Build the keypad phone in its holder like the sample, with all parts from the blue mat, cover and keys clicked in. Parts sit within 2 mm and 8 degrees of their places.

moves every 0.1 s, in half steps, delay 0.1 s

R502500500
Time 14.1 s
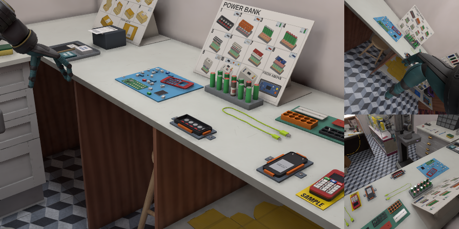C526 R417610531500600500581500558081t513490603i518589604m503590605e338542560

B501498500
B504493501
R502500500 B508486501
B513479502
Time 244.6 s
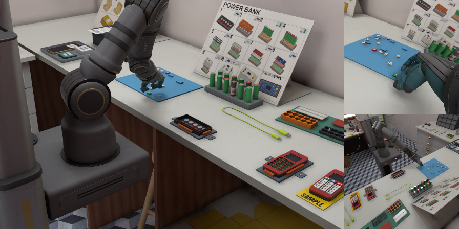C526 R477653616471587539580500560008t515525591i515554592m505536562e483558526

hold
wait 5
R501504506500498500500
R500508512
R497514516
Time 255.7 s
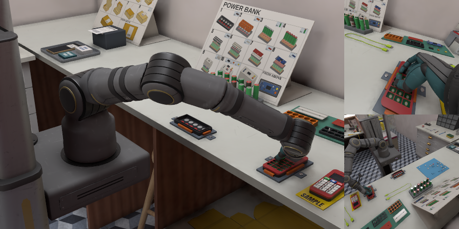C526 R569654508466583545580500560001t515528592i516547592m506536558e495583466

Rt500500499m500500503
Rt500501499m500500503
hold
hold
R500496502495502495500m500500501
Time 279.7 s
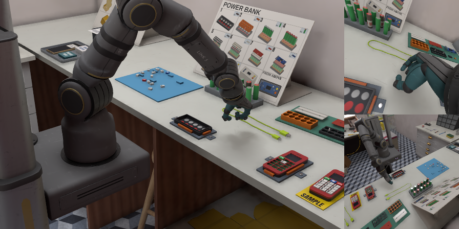C526 R540649552472593525590516541007t515526591i515553591m505536562e481552493

R423500629502512512500
R423500629503512509500
R423500629505514507500
R421498629506514503500
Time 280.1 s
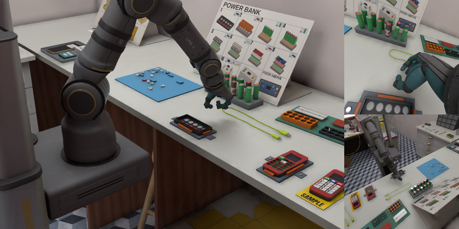C526 R528649572468591528591521535007t515526591i515553591m505536562e477549507

R421498631506516501500
R419500630507516497500
R419500630507516493500
R417498630508516491500e408518602
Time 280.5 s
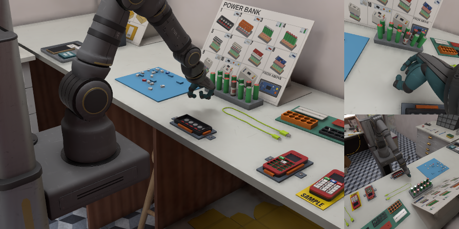C526 R516649592470590533594521528007t515526591i515553591m505536562e470549521

R417498630508518489500e391526603
R419496630509518485500e378538599
R419496632509518483500e368552595
R419494632509518483500e364568586
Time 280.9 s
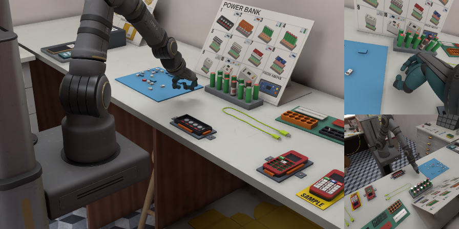C526 R504650612478590538597515520007t515526591i515553591m505536562e456552537

R417494632509518483500e369580577
R417494632509518483500
R415496632509518485500
R417500628508516487500
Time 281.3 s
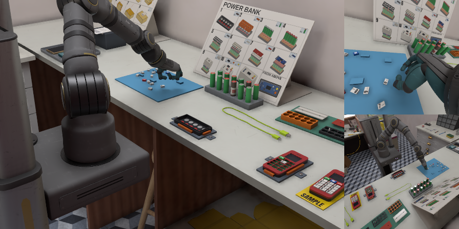C526 R492649633490589543599506510007t515526591i515553591m505536562e436563550

R420504622508516491500
R431512608507512493500
R442518590505510495500
R459522564505508497500
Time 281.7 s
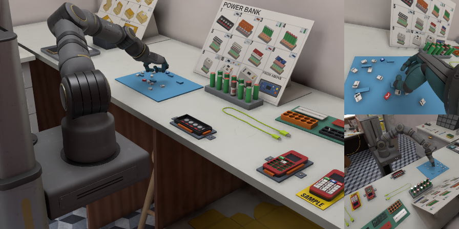C526 R480649652498588547600501502007t515526591i515553591m505536562e426579558

R475520540
R486516520
hold
hold
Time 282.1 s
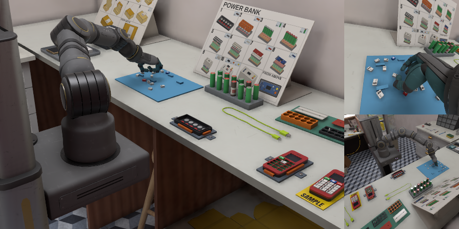C526 R476652658501588548600500499007t515526591i515553591m505536562e426589562

hold
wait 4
R503498496
hold
hold
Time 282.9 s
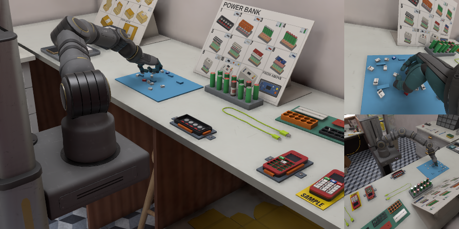C526 R476653659500587548600500499007t515526591i515553591m505536562e426589562

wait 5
R505504505
R509508510
R510514514
R510516514
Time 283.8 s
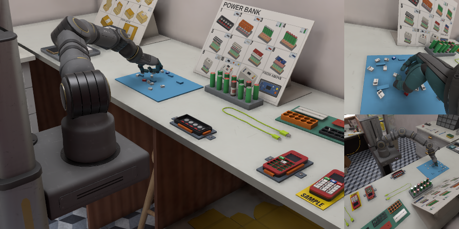C526 R476653659501588548600500499007t515526591i515553591m505536562e427590563

R507516509
R505516505
R502512500
hold
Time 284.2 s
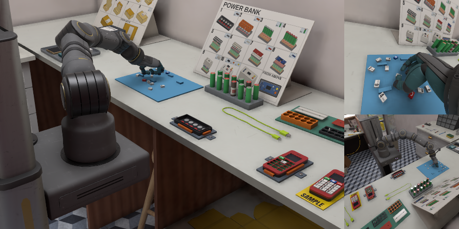C526 R477656661501588548600500499007t515526591i515553591m505536562e429593564

R502504498
hold
Rt500504500i500498500
Rt500506500i500495500
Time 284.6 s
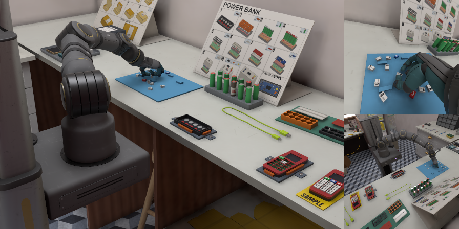C526 R477657661500587548600500499007t515526591i515553591m505536562e429593564

hold
Ri501495500
Rt500502500i501495500
Rt500497500i500499500
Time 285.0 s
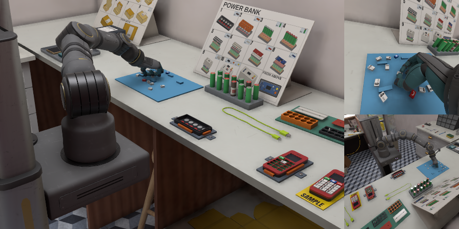C526 R477657661500587548600500499000t515531591i515549592m505536562e429593564

Rt500500498i500498498m500500499
Rm500500498
Rt500503499i500497499m501500497
hold
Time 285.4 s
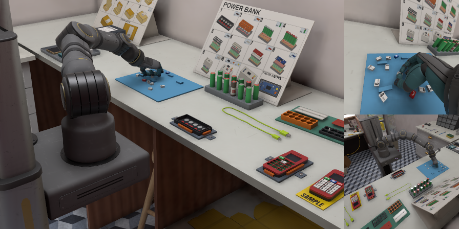C526 R477657661500587548600500499000t515529590i516548591m505536561e429593564

Rm500500498
Rm500500498
hold
hold
R502496500
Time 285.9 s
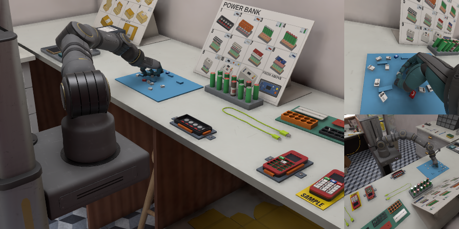C526 R477657661500587548600500499000t515530591i515547592m506536558e429593564

R502492500
R502486498
R500480498
R501468496
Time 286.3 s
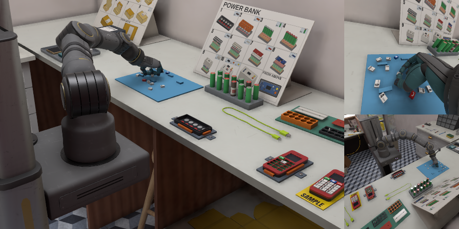C526 R477656661500587548600500499000t515530591i515547592m506536558e429593564

R503456494500502502500
R512448480500508502500
R522446463500516502500
R535448435500528502500
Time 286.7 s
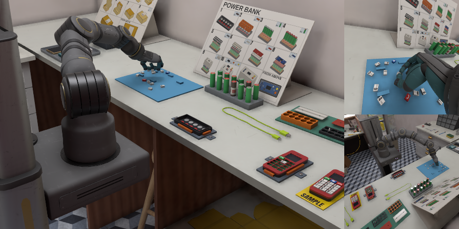C526 R478650659501588548600500498000t515530591i515547592m506536558e429589563

R549456413498540502500
R559470390497548504500
R567482378497554504500
R573492368497558504500
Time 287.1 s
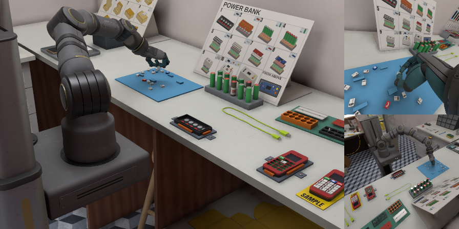C526 R486643646509588547597502478000t515530591i515547592m506536558e425582559

R574496364497560504500
R574500364499562504500
R574500364499562504500
R574500364499562504500
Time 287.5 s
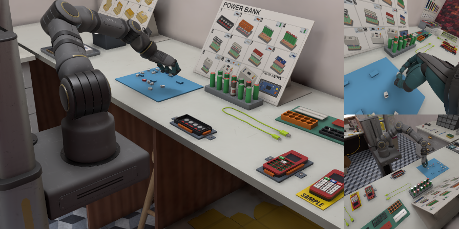C526 R497643626521588542586504449000t515530591i515547592m506536558e423577556

R576500365499562504500
R576500365499562504500
R576500365499560504500
R575500367499560504500
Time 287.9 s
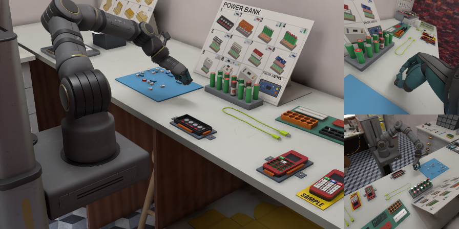C526 R509643605531589533565506424000t515530591i515547592m506536558e424574554

R573500366499560504500
R573500366500560502500
R573500366502560502500
R573500368502560502500
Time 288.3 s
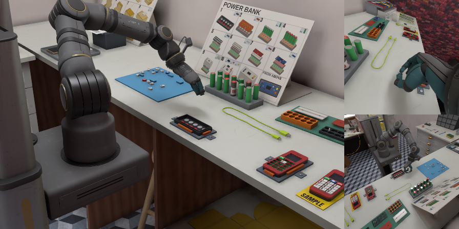C526 R520643584539589522538507408000t515530591i515547592m506536558e428573555

R575500367502560502500
R575500369502560502500
R575500367504560503500
R573500368504560503500
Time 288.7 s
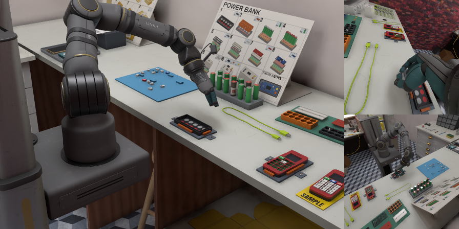C526 R532643564543590510507508401000t515530591i515547592m506536558e437573558

R573500366504560503500
R575498369502560502500
R575498369502560500500
R575500369502560500500
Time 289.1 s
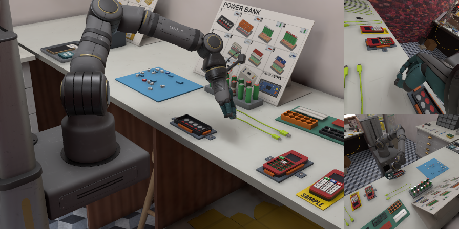C526 R543643543543590498474510404000t515530591i515547592m506536558e451575559

R575500369504560501500
R575500369504558501500
R575500369504558499500
R570504374504556499500
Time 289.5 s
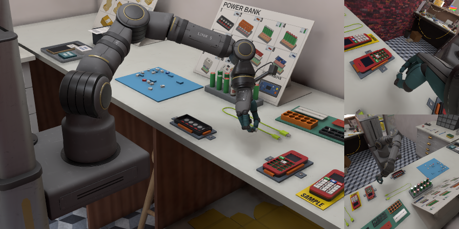C526 R554643522540591486445511417000t515530591i515547592m506536558e470579557

R564510383502552498500
R553520401502544498500
R541530424502534498500
R526538452
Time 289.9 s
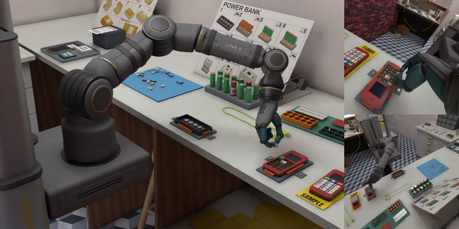C526 R564645505535591477425513435000t515530591i515547592m506536558e488585547

R515542474
R508536489500504498500
R503530496
hold
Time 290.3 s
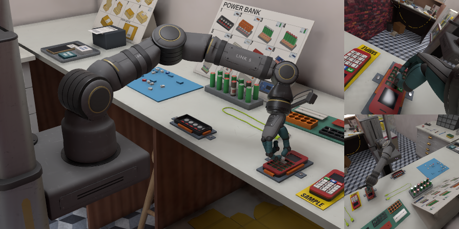C526 R567651500534591475421513441000t515530591i515547592m506536558e495589543

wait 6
R500500500
hold
hold
hold
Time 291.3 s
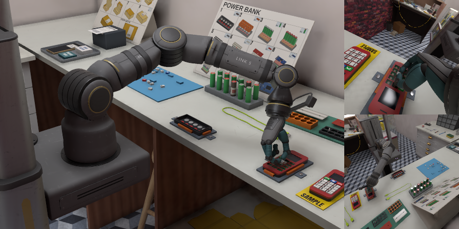C526 R567653500534590475421514441000t515530591i515547592m506536558e495590543

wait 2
R500498500500498500500
R500498502500496500500
R500500502
R500504502500496500500
R500506502
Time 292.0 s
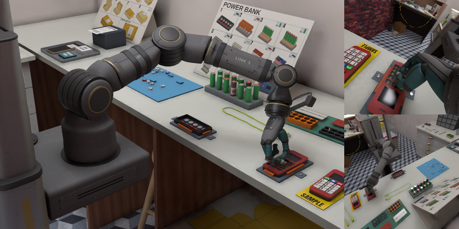C526 R567653500535590475422514439000t515530591i515547592m506536558e494590543

R500506502
R500504502
R500504500
R500502498
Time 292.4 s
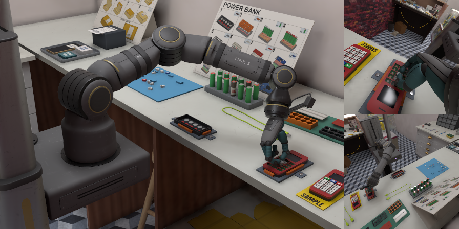C526 R566654501535590476422514439000t515530591i515547592m506536558e494590544

R501502496
R499502496496500497500
R499502496491500494500
R498502498481502495500
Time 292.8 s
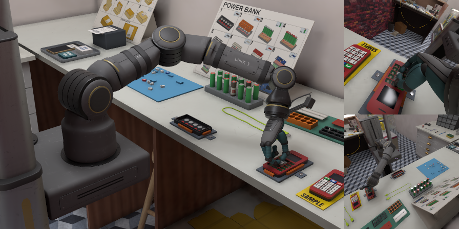C526 R566654500535590475422514439000t515529591i515547592m506536558e494590544

R500502502472502497500
R499502504465502502500
R501502504467500505500
R501502504475500504500
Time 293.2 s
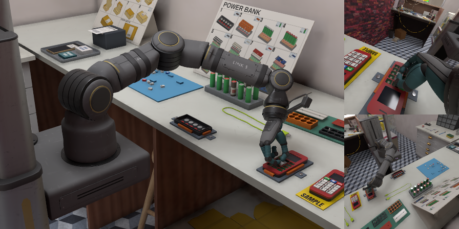C526 R566654500536585462422506438000t515529591i515547592m506536558e493595546

R502502502484500501500
hold
hold
hold
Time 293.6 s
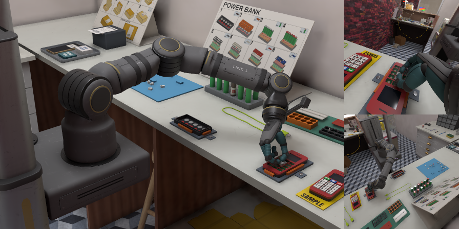C526 R567654500535582455422499438000t515529591i515547592m506536558e494599547

hold
hold
Rt500501499i500499499
Rt499500500i500499500
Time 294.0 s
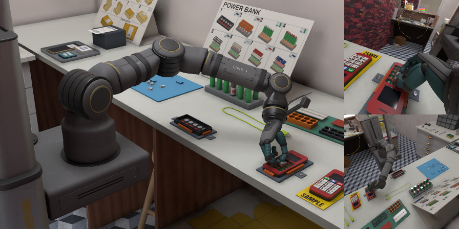C526 R567654500535582454422499438000t515529591i515547592m506536558e493599547

Rt500499500i500501500
Rt500498500i500502500
Rt500497500i500503500
hold
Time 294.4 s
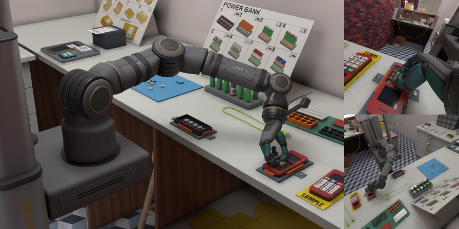C526 R567654500535582454422499438001t515529590i515549592m506536558e493599547

Rt500497501
hold
Rt500497501
hold
R500498498505502505500
R502496498516504511500t499498501
R502496498525506518500t499499500
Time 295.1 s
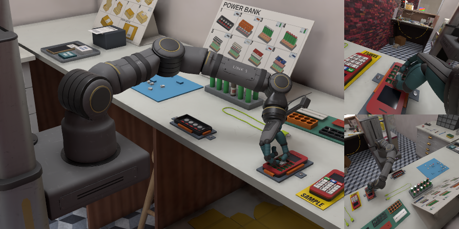C526 R566654500535582455422499438005t515526591i515550592m506536558e494599547

R503494496531508521500
R503494496532508524500t499500500
R503494496534510524500t500502500i500501500m500500502
R503496496529508521500m500500503
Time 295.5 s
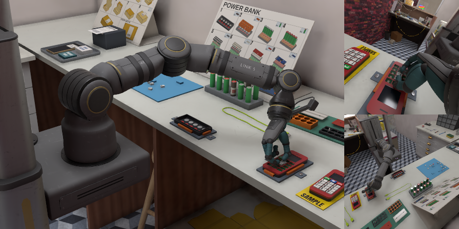C526 R566654500525591466420499441006t515525591i515550592m506536558e498597541

R503496496520506514500m500500503
R500498498t500502499m500500503
hold
Rt500505500i500494500
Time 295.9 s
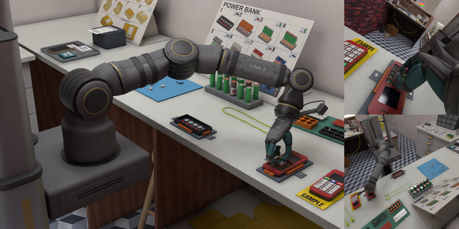C526 R566654500515596477417499444005t515527591i515551592m506536561e503596534

R500500500t500504500
Rt500504500i501494499
Rt500503500i501495499
Rt500503500
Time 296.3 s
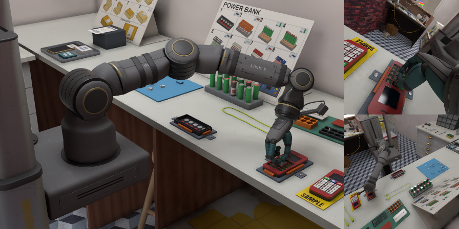C526 R566654500515596477417500444000t515531591i516546592m506536562e503596534

Rt500503500
R500500500t500504500
R500502500t500501499i500498499
R500506500t500502498i500497498m500500498
R500510500
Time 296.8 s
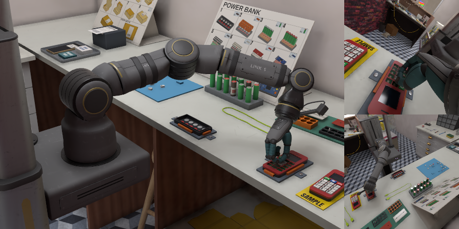C526 R566654500515596477417500444000t515534591i516543592m506536562e503596534

R500514500m500500497
R500516500
R500516500t501503499i501496498m500500498
Rt501506498i501494497m500500498
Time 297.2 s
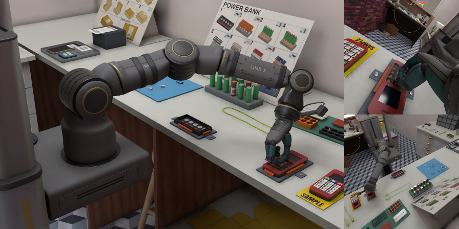C526 R566655500515596477417500444000t515534589i516543591m506536559e503596534

Rt501508497i502492496m500500497
hold
Rm500500497
hold
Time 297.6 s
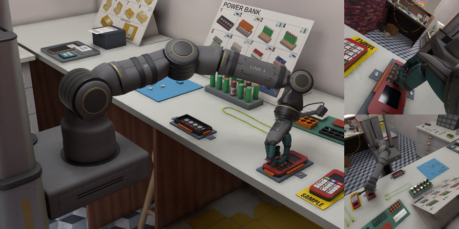C526 R566655500516596477417500444000t515534589i516543591m506536556e503597534

hold
R500506500m500501498
R500496500
R500484500
R500470500m500501499
R500458498
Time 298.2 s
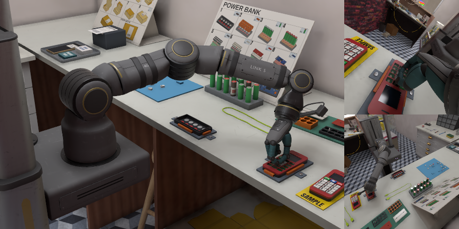C526 R566655500515596477417500444000t515534590i516542591m506537553e503596534

R500456500
R500468500
R500482500
hold
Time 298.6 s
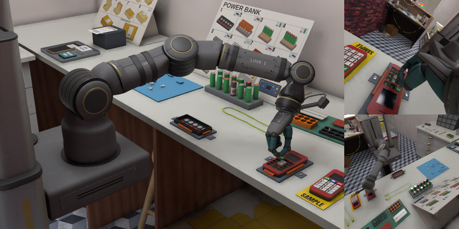C526 R566649500515596477417500444000t515534590i516542592m506538552e502593534

hold
Rt501506497i501494496m500500499
Rt500502499i500498498m499500500
Rm500499502
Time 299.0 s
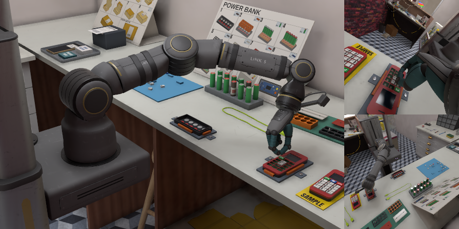C526 R566648500515596477417500444000t515534590i516542592m506538552e502593534

Rt500501499i499498499m500499503
Rm500499504
B506507500
Ri501498499 B517517500
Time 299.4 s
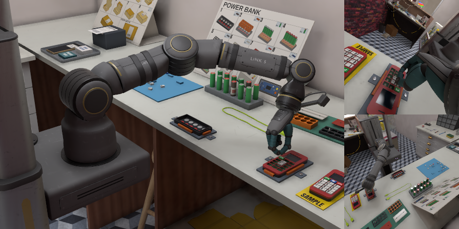C526 R566648500515596477417500444000t514533590i516542592m506537555e502593534

B529529500
Rm500500501 B536537500
B539540500
B537538500
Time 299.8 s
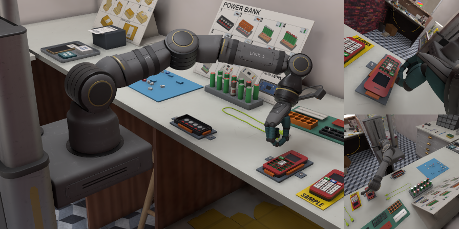C526 R568648514515596477417500444000t514533590i517542592m505537557e503593548

R500498498 B530531500
B519520500
hold
hold
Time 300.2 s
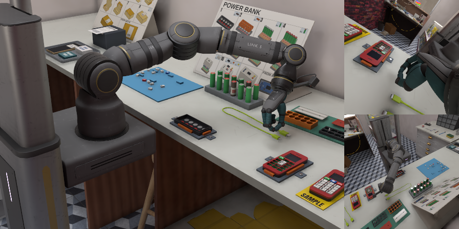C526 R569648533515596477417499444000t514533590i517542592m505537557e505593565

hold
hold
hold
hold
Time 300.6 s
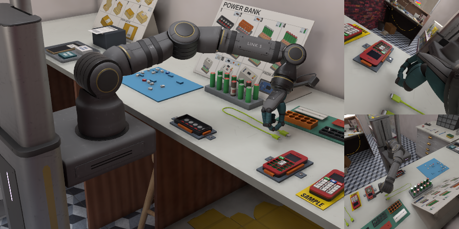C526 R569648532515596477417500444000t514533590i517542592m505537557e505593566

R495500507500496500500
R488500520500490500500t500499499i499501499m500500501
R475500542498480498500t500494501i499507500m500500503
R461498564496470497500t500490501i498513500m500500505
